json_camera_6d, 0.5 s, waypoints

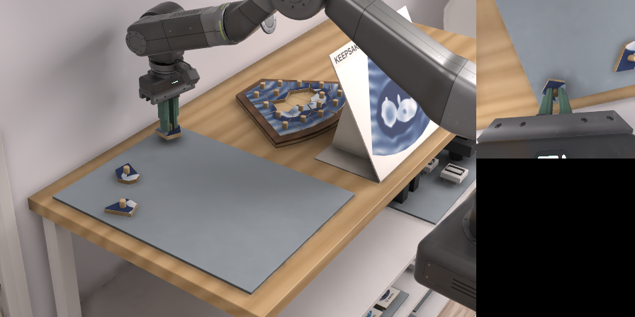R -145 -73 1667, -1 84 54, -72 37 -59, 10. Base. Camera 874, 1 -85 -53
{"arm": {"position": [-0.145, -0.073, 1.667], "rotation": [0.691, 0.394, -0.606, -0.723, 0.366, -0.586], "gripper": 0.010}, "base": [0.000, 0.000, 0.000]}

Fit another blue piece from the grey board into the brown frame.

{"arm": {"position": [-0.086, -0.115, 1.678], "rotation": [0.922, 0.212, -0.324, -0.387, 0.491, -0.780], "gripper": 0.000}, "base": [0.000, 0.000, -0.001]}
